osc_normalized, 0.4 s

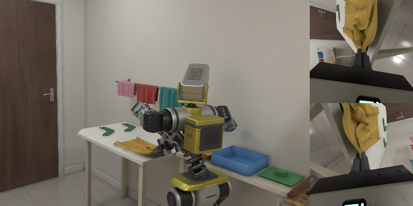R 438 -133 60, 84 21 -50, 49 11 87, 4. L 407 -8 61, 84 21 -50, -49 -12 -87, 3. Base. Camera -1075 870 649, 85 -50 -16, -50 -87 4

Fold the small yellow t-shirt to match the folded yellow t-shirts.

[-0.073, -0.018, -0.206, -0.012, 0.002, 0.014, 0.98, -0.074, -0.019, -0.208, 0.000, 0.000, 0.000, 1.00, 0.000, 0.000, 0.000]
